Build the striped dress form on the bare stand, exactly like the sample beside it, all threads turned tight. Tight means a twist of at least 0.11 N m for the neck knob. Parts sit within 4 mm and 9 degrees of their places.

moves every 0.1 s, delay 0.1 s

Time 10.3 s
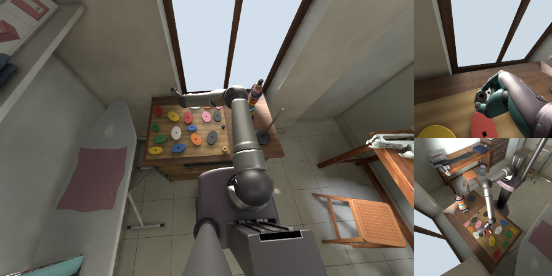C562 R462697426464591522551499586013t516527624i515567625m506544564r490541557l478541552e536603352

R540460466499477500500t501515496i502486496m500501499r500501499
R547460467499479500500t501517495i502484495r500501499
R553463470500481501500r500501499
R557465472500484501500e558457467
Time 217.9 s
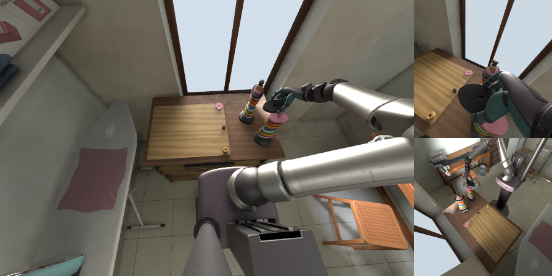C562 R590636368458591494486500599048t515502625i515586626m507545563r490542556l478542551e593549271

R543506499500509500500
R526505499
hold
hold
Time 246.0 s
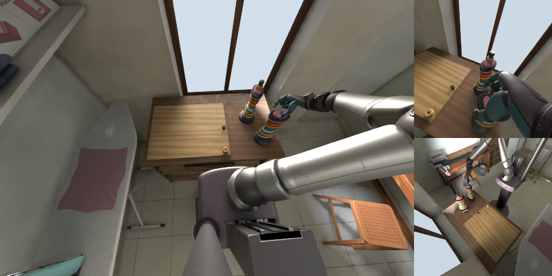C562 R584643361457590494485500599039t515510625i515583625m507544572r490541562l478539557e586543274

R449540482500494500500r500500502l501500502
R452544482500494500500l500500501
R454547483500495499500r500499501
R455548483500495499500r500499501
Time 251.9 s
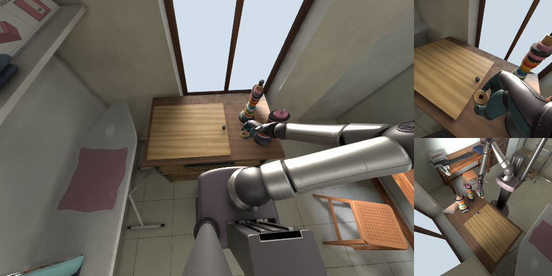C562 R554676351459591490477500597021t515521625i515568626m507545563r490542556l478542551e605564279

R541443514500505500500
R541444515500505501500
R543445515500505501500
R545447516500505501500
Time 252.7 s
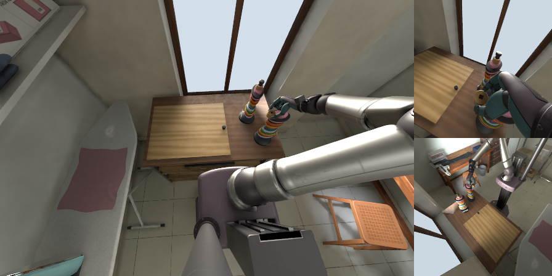C562 R584641362458591495488500599021t515521625i515568626m507545563r490542556l478542551e584542274

R549482517500504500500
R540493514500504500500
R525500508
hold
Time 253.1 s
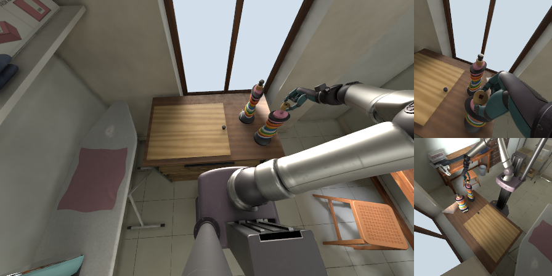C562 R599635367457590497493500600021t515521625i515568626m507545563r490542556l478542551e586544276

hold
hold
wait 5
R498503500500499500500
R498507501500498500500
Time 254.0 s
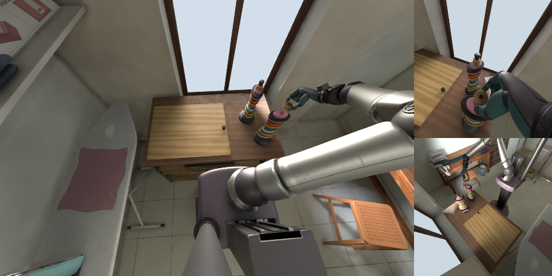C562 R601636368458591497494500600021t515521625i515568626m507545563r490542556l478542551e588545277

R499513501
R500517501
R499520500
R499521499
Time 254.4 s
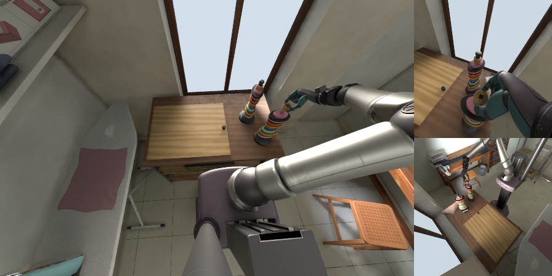C562 R601640369458591497492500600021t515521625i515568626m507545563r490542556l478542551e591548279

R498521499
R499518499
R499512499
hold
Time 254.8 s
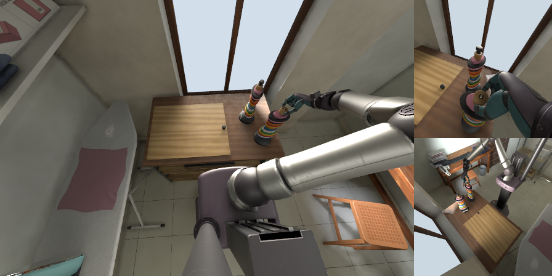C562 R601646369458590497492500600021t515521625i515568626m507545563r490542556l478542551e593550280

hold
hold
hold
R499500499t500510498i501490498
R499498499t500499500i500499500
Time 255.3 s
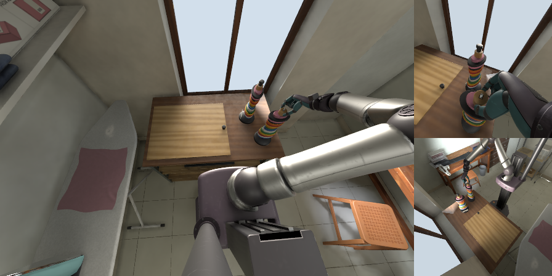C562 R601648369458590497492500600021t515521625i515568626m507545563r490542556l478542551e594551280

R499488499t500498500i500502500
R498476499t500496500i500504500
R493467500500500497500t500491500i500512500m500499503r500499502l500499501
R486465502501500494500t500482499i501521499m500499507r501497503l501498505
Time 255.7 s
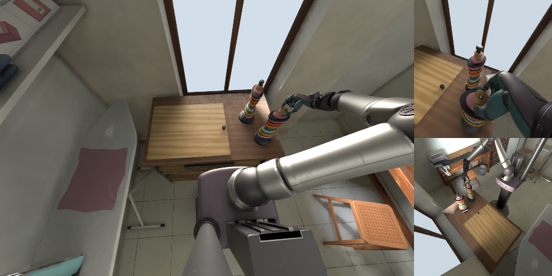C562 R601644369458591497492500600026t515518625i514572626m507545563r490542556l478542551e591548279

R477470504501500489500t500487499i501516499m500498507r500499506l500499503
R471477506501500485500t500493500m499500506r500499504l501499505
R471483506501500485500i500501500m499500505r500500503l501499504
R476488505501500487500t500501500r500500502
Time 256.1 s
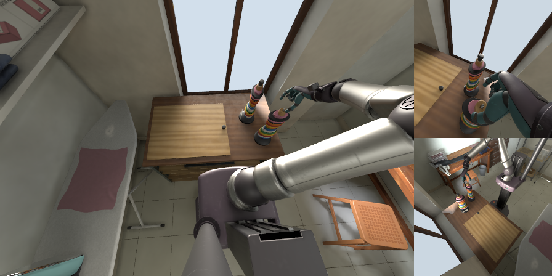C562 R594634370469595498492500600048t515503624i515590625m506543571r490540562l478540556e579539278

R485493502t500501500m500500502r500500502l500500502
Rr500500502l500500501
Rr500500502l500500501
R499499499r500500502
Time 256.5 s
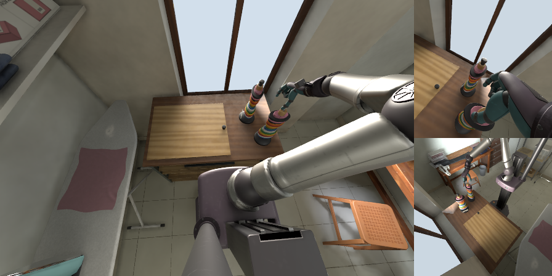C562 R590632372478598498492500600047t515504624i515589625m506543574r490540564l479539559e575536278

hold
hold
Ri500501500m500500501
Rt500496501i502505501m500501512
Rt500490500i505511500m499514535
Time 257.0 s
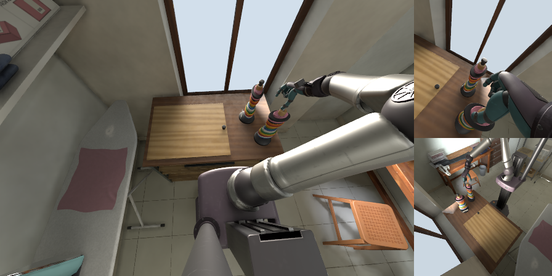C562 R590632372478598498492500600048t515504624i515590625m506543575r490540566l479539559e574536277

Rt500486499i506513499m499537547
Rt500488498i507510499m501557537
Ri504506499m501549516
Rm501529502
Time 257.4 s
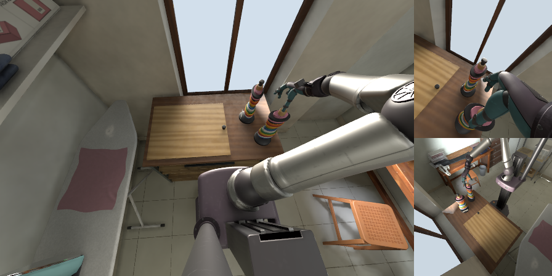C562 R590632372478598498492500600096t515489623i523605625m506595626r490540566l479539559e574536277

hold
hold
R490508502500499499500t500511501i500489501m500488500
R480519505500497499500
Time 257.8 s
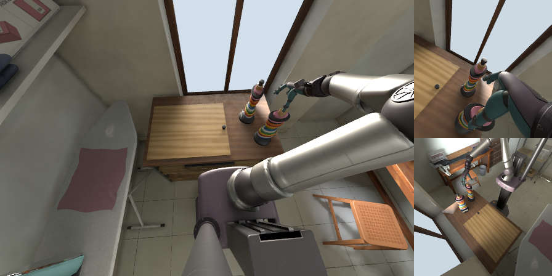C562 R589633372478598498492500600096t515490624i523603625m506603625r490540566l479539559e574536278

R468532508500492499500t500514501i500487500m500488500
R462542510500487499500t500512500i500489500m500488500
R458548510501482498500t500513500i500488500m500488500
R457551511501479497500t500513500i500488500m500488500
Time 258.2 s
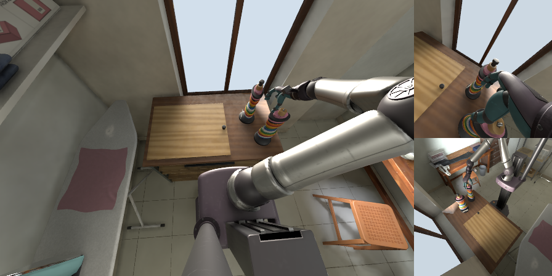C562 R578645375480598495480500598063t515507624i523586625m506586625r490540566l479539559e580541283

R457551511502478496500t500501500i501500500m501500500
R456552511502478495500t500505500i500498500m500498500r500500499l500500499
R456552510503479495500t500502500i500495500m500495500r500500501l501500500
R456552510503479495500i500495500m500495500
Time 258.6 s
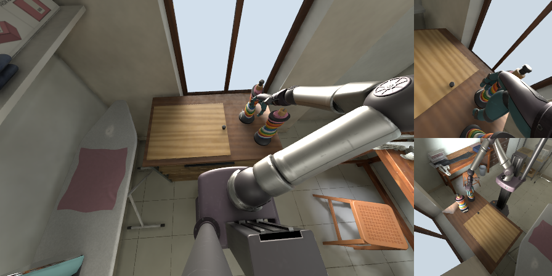C562 R566660378485599493459500591054t515513625i524582626m506582625r490540565l478539559e587548292

R457552510504480494500t500504500i500495500m500495500r500500501l500500501
R457552510504480494500t500507499m500497499r500501499l500500499
R456552509505480495500t500502500m500499500r500501500l500499500
R456551509505480495500t500505499i500496499m500497499r500500499l500500499
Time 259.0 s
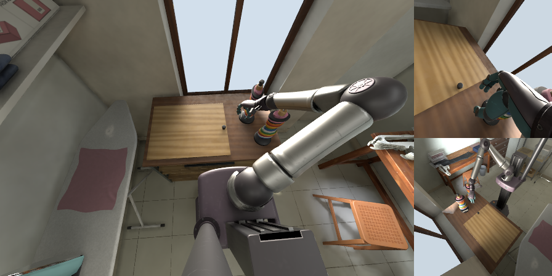C562 R552678382493600494439500579042t515519624i523576626m506575625r490540566l479539559e592561306

R456551509504479496500t500498500i501500500m500501500r500500501l500500501
R457551509504478497500i500501500
R460552509503479498500m500501501
R465552508503481498500
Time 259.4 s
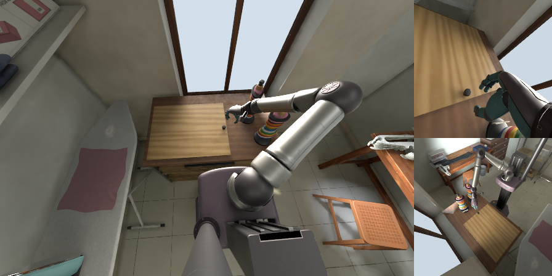C562 R536698386498600498419500559043t515518624i524575625m506576625r490540567l479539560e591580323

R474547505502487499500
R484539503502492499500
R493524500
hold
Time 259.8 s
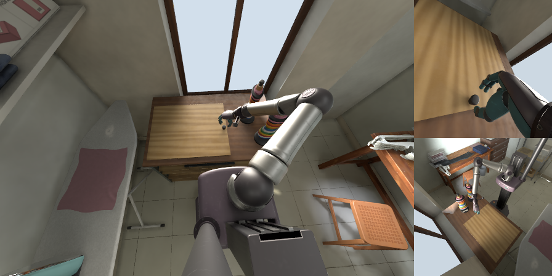C562 R530712387500600500413500549043t515518624i524576625m506576626r490540567l479539560e589593331

R499503499
hold
hold
hold
hold
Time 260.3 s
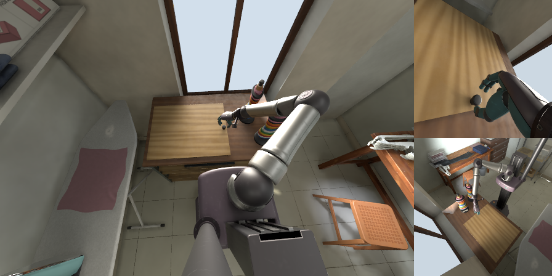C562 R529713387500600500413500548043t515518624i524576625m506576626r490540567l479539560e589594331

hold
R501499499
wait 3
R500499500
hold
hold
R500509500t500505500i500495500m500494499
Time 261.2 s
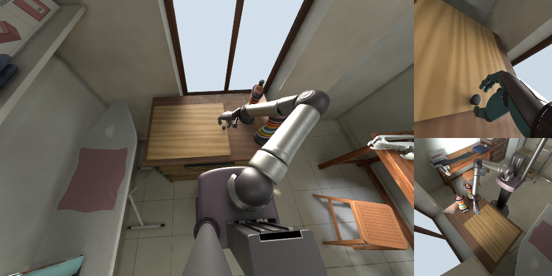C562 R530712388500600500413500548043t515518624i524576625m506576626r490540567l479539560e589594331

R501517501
R501520501i500495500m500495500
R500516500t500504500i500495500m500496500
Ri500495500m500496500
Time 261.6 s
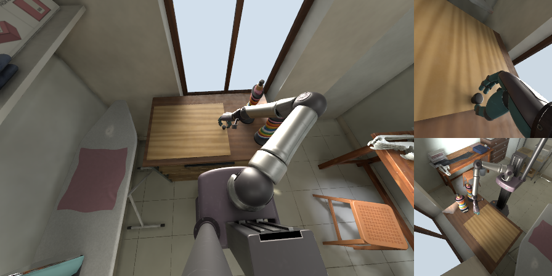C562 R530717388500600500412500548034t515522624i523571625m506570625r490540567l479539560e589597332

Rt500503500i500495500m500495500
Rt500503500i500495500m500496500
Rt500504500i500495500m500495500
Rt500499500i500499500m500495500
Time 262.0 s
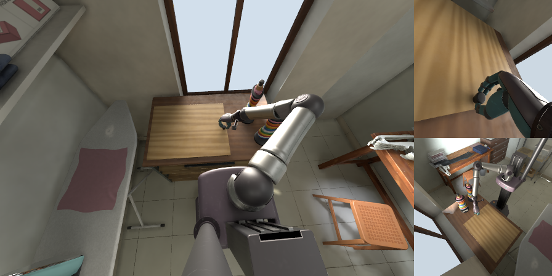C562 R530719388500600500413500548025t515525624i524565625m506565625r490540567l479539560e589600332

Rt500502500i500498500m500499500r500500499
R500500499t501510498i499496499m500498499r500500498l500500498
Rt501515497i499494498m500497498r500500497l501500497
Rt501513497m500496498r500500497
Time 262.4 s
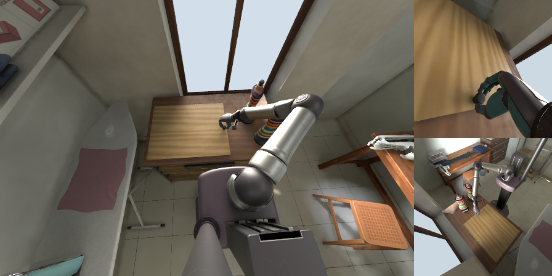C562 R530719388500600500413500548023t515526624i524564626m506563625r490540565l479539559e589599332

R501498499500499500500t501513497i499492498m500494498r500500497l501501497
R503486498500497500500r500500497
R508472497500495500500t501513497r500500497l500500498
R517456495500489500500t501514497r500500497l500500498
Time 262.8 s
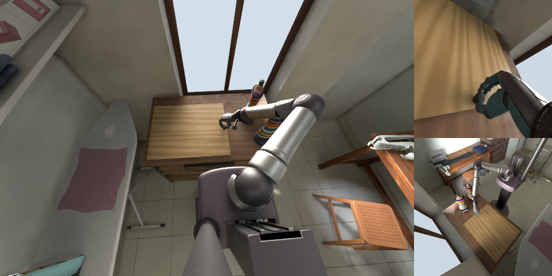C562 R531717388500600500412500547022t515526624i524563626m506563625r490540562l479540556e590599332

R526447492500483500500m499494497l500500498e507460480
R533444490500478500500t501515496i499492497m499493497r500501497l500501498e509463477
R537446488500476500500t502517495i499491497m500492497l500501498e509468477
R538449488500475500500t502518495i499490497l500501498
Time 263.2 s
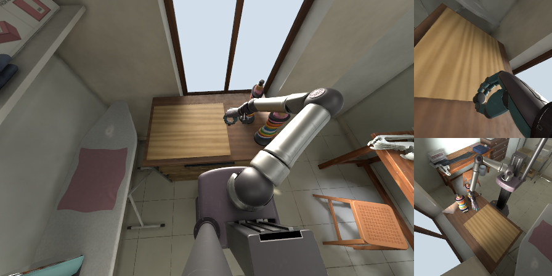C562 R539700386500600501404500529021t515526624i524563626m506563625r490541558l479540553e592587326

R539450488499475500500r499501498
R540450488499475500500l500501499
R541449488499475500500
R542447487499476500500
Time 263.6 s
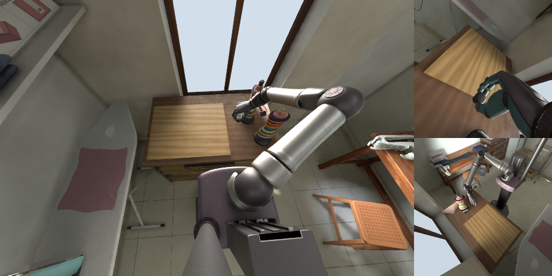C562 R552684382500600500400500501021t515527624i525563626m507563625r490542556l478542551e595579318

R542445487499476500500
R543443487500478500500
R542443487500479500500
R542442486500482500500
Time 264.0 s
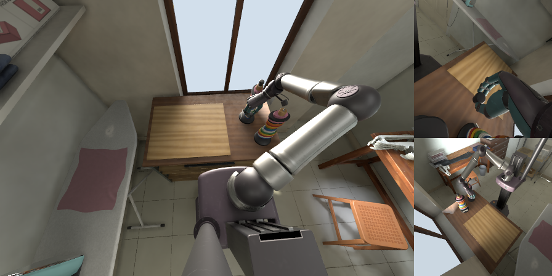C562 R566666378500600501403500475021t515527624i525563626m507563625r490542556l478542551e596572312

R541443486499485500500
R542443486499489500500
R543445486499493500500
R546450485
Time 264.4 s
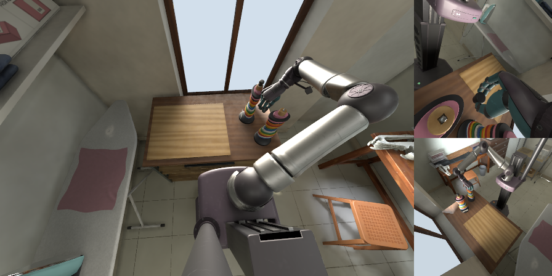C562 R582645373499600500409500458021t515527624i525563626m507563625r490542556l478542551e595565306

R549458484500498499500
R546473485
R540487487
R525497491499500500500
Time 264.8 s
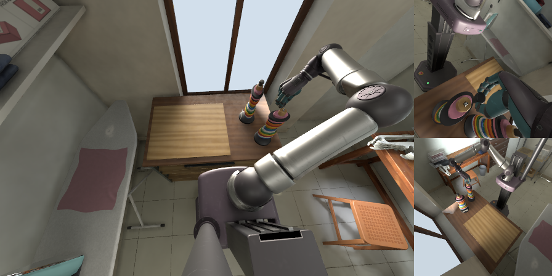C562 R596634369500600501410500457021t515527624i525563626m507563625r490542556l478542551e596563302

hold
hold
Rt503518495r500501499
hold
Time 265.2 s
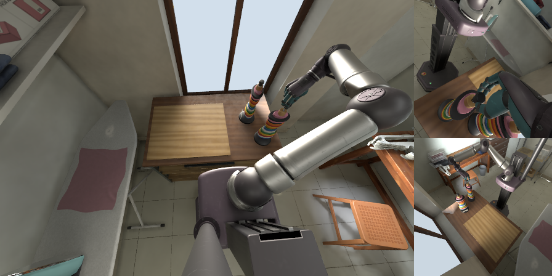C562 R601634368500600500410500457021t515527624i525563626m507563625r490542556l478542551e597565302

hold
hold
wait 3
R497502499
R496504499
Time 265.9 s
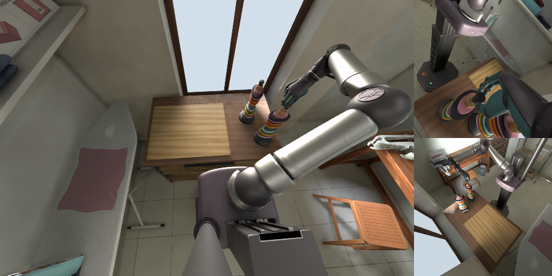C562 R600634368500600500410500457021t516527624i525563626m507563625r490543556l478542551e597565302

R497506499
R498506499
R499507499
R499507499
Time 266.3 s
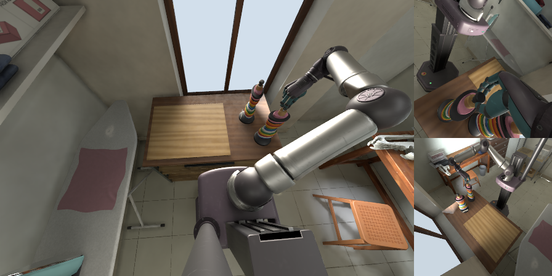C562 R600636368500600500410500457021t516527624i525563626m507563625r490543556l478542551e597565302

R499505499
hold
hold
R499500499500506500500t503521494i497489496m499491496
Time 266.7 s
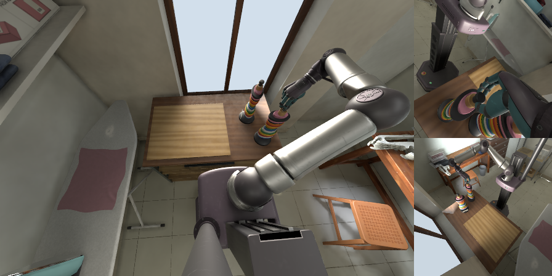C562 R600638368500600500410500457021t516527624i525563626m507563625r490543556l478542551e598566302

R499500499500514500500t504525491i497487495m499489495
R499500499500532500500t504526491i497486495m499488495
R499500499501548500500
R500500499501561500500
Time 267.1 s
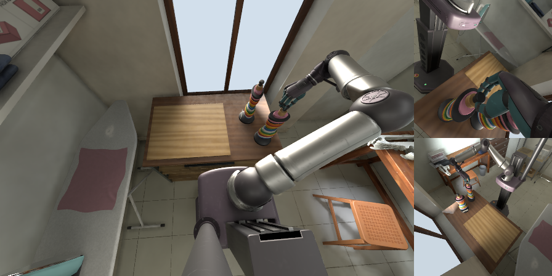C562 R600638368500600500401500484020t516527624i524563625m506562625r490543556l478542551e598562297

R500500499500566500500
R500500499500568500500
R500500499500568500500
R500500498501568500500
